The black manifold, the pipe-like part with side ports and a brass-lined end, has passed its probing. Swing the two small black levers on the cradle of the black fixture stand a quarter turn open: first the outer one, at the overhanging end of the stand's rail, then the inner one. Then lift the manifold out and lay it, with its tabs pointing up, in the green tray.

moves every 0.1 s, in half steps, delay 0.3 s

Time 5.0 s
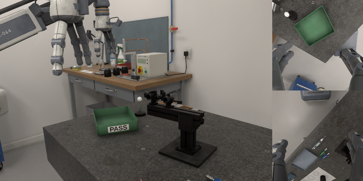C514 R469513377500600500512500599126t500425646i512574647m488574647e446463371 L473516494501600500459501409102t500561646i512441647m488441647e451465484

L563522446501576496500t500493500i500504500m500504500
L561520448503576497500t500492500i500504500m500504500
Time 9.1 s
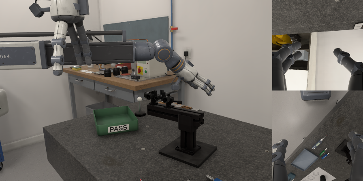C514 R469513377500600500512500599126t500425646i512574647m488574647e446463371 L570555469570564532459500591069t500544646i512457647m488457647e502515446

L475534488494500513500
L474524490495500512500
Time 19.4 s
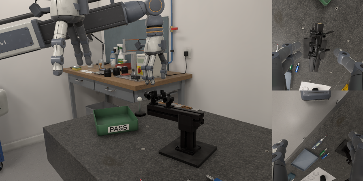C514 R469513377500600500512500599126t500425646i512574647m488574647e446463371 L521538450501600500566499576069t500544646i512457647m488457647e495482447

hold
hold
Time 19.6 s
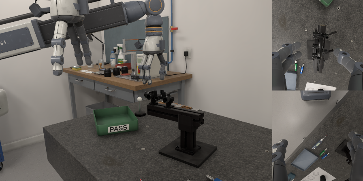C514 R469513377500600500512500599126t500425646i512574647m488574647e446463371 L520538450499600500567501574069t500544646i512457647m488457647e496482447

L499506499t500496500i500504500m500504500
L500516500501498499500t500495500i500505500m500505500
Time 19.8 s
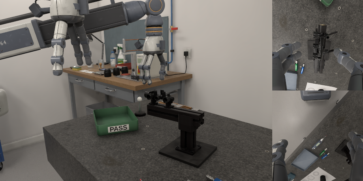C514 R469513377500600500512500599126t500425646i512574647m488574647e446463371 L520538450499600499567501574069t500544646i512457647m488457647e496482447

L500530500
L500538500503498500500t500495500i500505500m500505500
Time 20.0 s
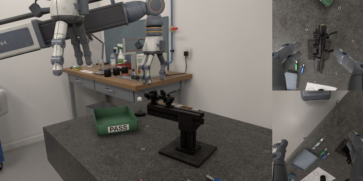C514 R469513377500600500512500599126t500425646i512574647m488574647e446463371 L520538450499600499567501574069t500544646i512457647m488457647e496482447

L500540500t500495500i500505500m500505500
L499538499501500499500t500493499i500506499m500506499
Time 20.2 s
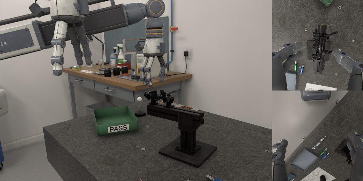C514 R469513377500600500512500599126t500425646i512574647m488574647e446463371 L521540450500600499567501575063t500540646i512460647m488460647e496484447

L497534500t500498500i500503500m500503500
L497526500t500491498i500507499m500507499
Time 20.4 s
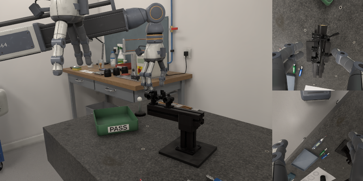C514 R469513377500600500512500599126t500425646i512574647m488574647e446463371 L521545450499600500566500575058t500538646i512463647m488463647e496487447

L497518500t500501500i500499500m500499500
L499512499i500499500m500499500
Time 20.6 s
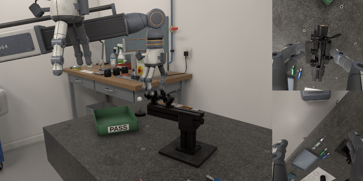C514 R469513377500600500512500599126t500425646i512574647m488574647e446463371 L521549450500600500566500575051t500534645i512466646m488466646e496491447

hold
hold
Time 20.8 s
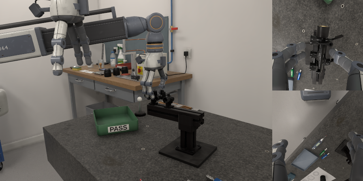C514 R469513377500600500512500599126t500425646i512574647m488574647e446463371 L521552450500600500566500575046t500531645i512468646m488468646e496494447

L497496500
hold
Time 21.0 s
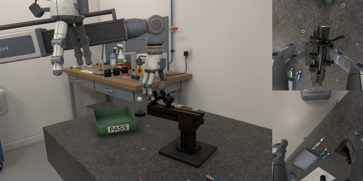C514 R469513377500600500512500599126t500425646i512574647m488574647e446463371 L521553450500600500566500575049t500534645i512467646m488467646e496495447

Lt500496500i500504500m500504500
Li500505500m500505500
Lt500496500
Lt500496500i500505500m500505500
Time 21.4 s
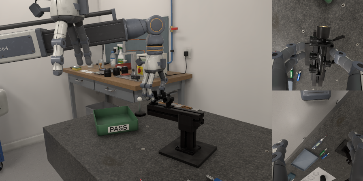C514 R469513377500600500512500599126t500425646i512574647m488574647e446463371 L521553450500600500566500575051t500535645i512466646m488466646e496495447

Lt500496500i500505500m500505500
Lt500496500
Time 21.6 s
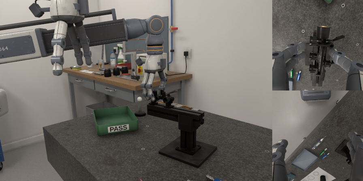C514 R469513377500600500512500599126t500425646i512574647m488574647e446463371 L521553450500600500566500575045t500532645i512470646m488470646e496495447

Lt500496500i500504500m500504500
Lt500496500i500504500m500504500
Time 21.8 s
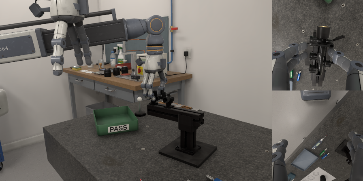C514 R469513377500600500512500599126t500425646i512574647m488574647e446463371 L521553450500600500566500575041t500530645i512472646m488472646e496495447

Lt500496500i500504500m500504500
Lt500496500i500504500m500505500
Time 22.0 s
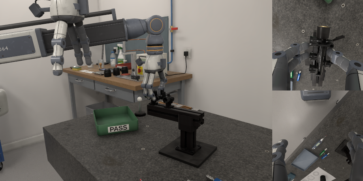C514 R469513377500600500512500599126t500425646i512574647m488574647e446463371 L521553450500600500566500575036t500527645i512475646m488475646e496495447

Lt500498500i500502500m500502500
Lt500491497i500507498m500507498
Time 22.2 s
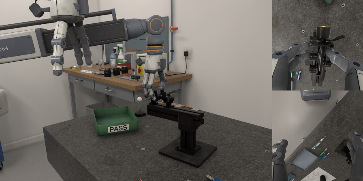C514 R469513377500600500512500599126t500425646i512574647m488574647e446463371 L521553450500600500566500575032t500525645i512476646m488476646e496495447

Lt500483494i500513496m500512496
Lt500481493i500515495m500515495
Lt500481493i500515495m500515495
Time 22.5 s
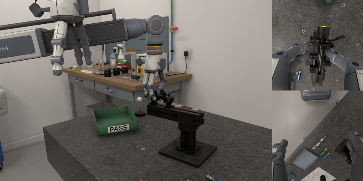C514 R469513376500600500512500599126t500425646i512574647m488574647e446463371 L521553450500600500566500575030t500524646i512477647m488477647e496495447

L497496500i500516495m500515495
L497492500
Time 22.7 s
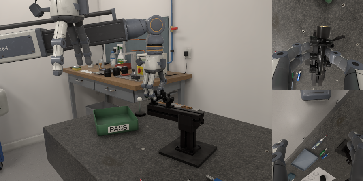C514 R469513377500600500512500599126t500425646i512574647m488574647e446463371 L521553450500600500566500575028t500523645i512478646m488478646e496495447

L497486500i500515495
L499480499
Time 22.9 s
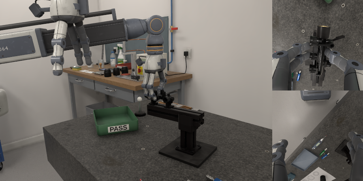C514 R469513377500600500512500599126t500425646i512574647m488574647e446463371 L521553450500600500566500575027t500522645i512478646m488478646e496495447

L499474499
L499468499
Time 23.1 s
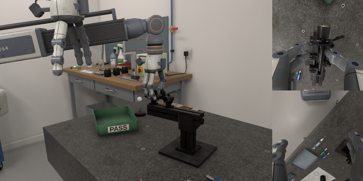C514 R469513377500600500512500599126t500425646i512574647m488574647e446463371 L521553450500600500566500575027t500522645i512478646m488478646e496495447

L497460500
L497454500
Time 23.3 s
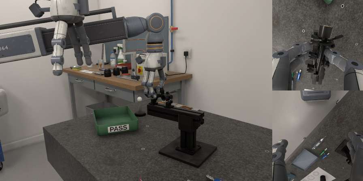C514 R469513377500600500512500599126t500425646i512574647m488574647e446463371 L521551450500600500566500575025t500522645i512479646m488479646e496494447

L497460500
L499472499
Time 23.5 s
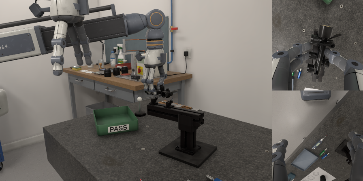C514 R469513377500600500512500599126t500425646i512574647m488574647e446463371 L521548450500600500566500575025t500522645i512479646m488479646e496491447

L499484499
hold
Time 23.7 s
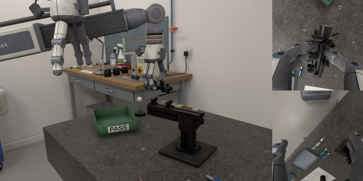C514 R469513377500600500512500599126t500425646i512574647m488574647e446463371 L521543450500600500566500575025t500522645i512479646m488479646e496488447

hold
L496496499
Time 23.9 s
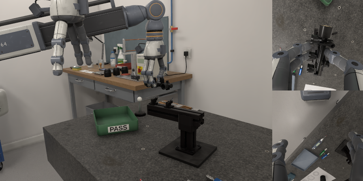C514 R469513377500600500512500599126t500425646i512574647m488574647e446463371 L521541450500600500566500575025t500522645i512479646m488479646e496485447

hold
hold
L486496512500496500500
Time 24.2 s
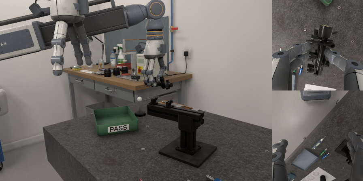C514 R469513377500600500512500599126t500425646i512574647m488574647e446463371 L521541450500600500566500575025t500522645i512479646m488479646e496485447

L469496528500492500500
L443496551500488500500
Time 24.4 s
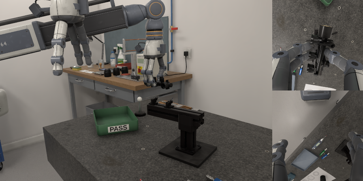C514 R469513377500600500512500599126t500425646i512574647m488574647e446463371 L521541450500600500566500575025t500522645i512479646m488479646e496485447

L424496569500484500500
L412496582500480500500
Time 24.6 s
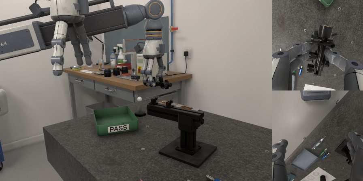C514 R469513376500600500512500599126t500425646i512574647m488574647e446463371 L519541451500600500565500576025t500522645i512479646m488479646e495485447

L406498585500478500500
L408508584500478500500
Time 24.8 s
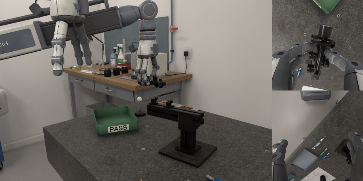C514 R469513377500600500512500599126t500425646i512574647m488574647e446463371 L513541457500600500561500579025t500522645i512479646m488479646e490485451

L414520579501480501500
L425544570501482501500
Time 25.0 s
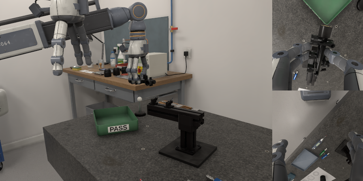C514 R469513377500600500512500599126t500425646i512574647m488574647e446463371 L504541466500600500555500583025t500522645i512479646m488479646e482485458

L435564560501484501500
L440578554500486500500
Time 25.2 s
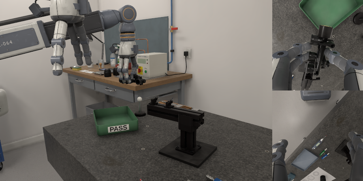C514 R469513377500600500512500599126t500425646i512574647m488574647e446463371 L495542475500600500549500587025t500522645i512479646m488479646e473486465

L442582552500488500500
L444582549500488500500
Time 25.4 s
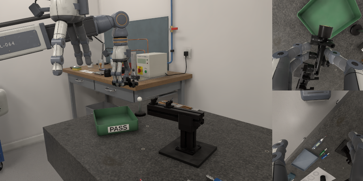C514 R469513377500600500512500599126t500425646i512574647m488574647e446463371 L488548482500600500543500590025t500522645i512479646m488479646e466490471

L448576545501488501500
L461558534501490501500
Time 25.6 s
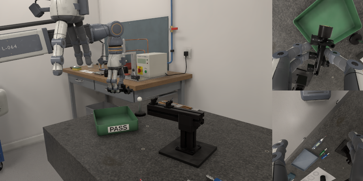C514 R469513377500600500512500599126t500425646i512574647m488574647e446463371 L482556487500600500539500592025t500522645i512479646m488479646e460496476

L471538523
L485516511501498499500
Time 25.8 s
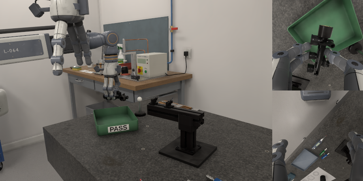C514 R469513377500600500512500599126t500425646i512574647m488574647e446463371 L476565492500600500535500594025t500522645i512479646m488479646e455504480

hold
hold
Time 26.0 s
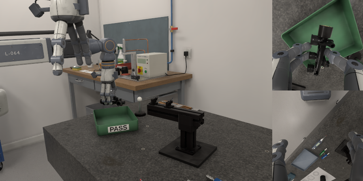C514 R469513377500600500512500599126t500425646i512574647m488574647e446463371 L473571496499600500532500595025t500522645i512479646m488479646e451510483

hold
L499498499
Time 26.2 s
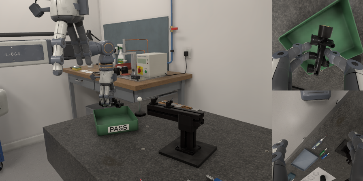C514 R469513377500600500512500599126t500425646i512574647m488574647e446463371 L472573497500600500531500595025t500522645i512479646m488479646e450512484

hold
L499498499
L500498497
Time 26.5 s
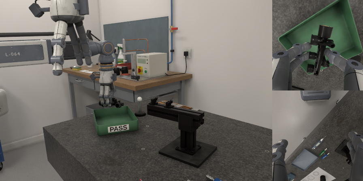C514 R469513377500600500512500599126t500425646i512574647m488574647e446463371 L472573497500600500531500595025t500522645i512479646m488479646e449512484

hold
hold
hold
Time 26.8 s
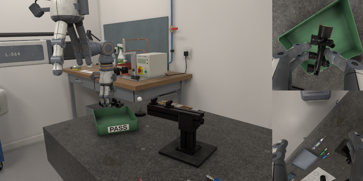C514 R469513377500600500512500599126t500425646i512574647m488574647e446463371 L472573497500600500531500595025t500522645i512479646m488479646e449512484

L499506501
L499520504
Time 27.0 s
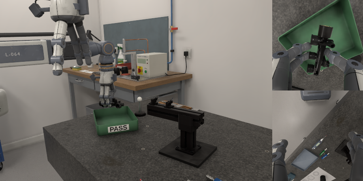C514 R469513377500600500512500599126t500425646i512574647m488574647e446463371 L472573497500600500531500595025t500522645i512479646m488479646e450512484

L502538507500498500500
L503552508
L502558507
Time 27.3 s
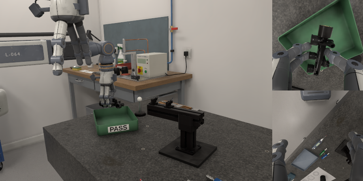C514 R469513377500600500512500599126t500425646i512574647m488574647e446463371 L472573497500600500531500595025t500522645i512479646m488479646e450512484

L500558503500500500500
L499548501
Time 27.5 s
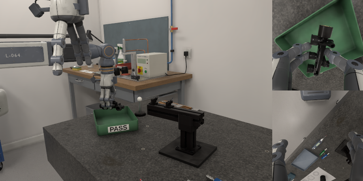C514 R469513377500600500512500599126t500425646i512574647m488574647e446463371 L472577498500600500531500595025t500522645i512479646m488479646e450515484

L499536499
L499522499
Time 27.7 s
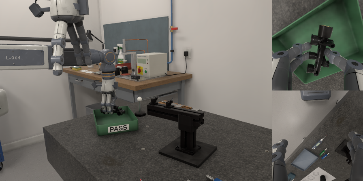C514 R469513377500600500512500599126t500425646i512574647m488574647e446463371 L473584499500600500531500595025t500522645i512479646m488479646e451521485

L499514499
L499508499
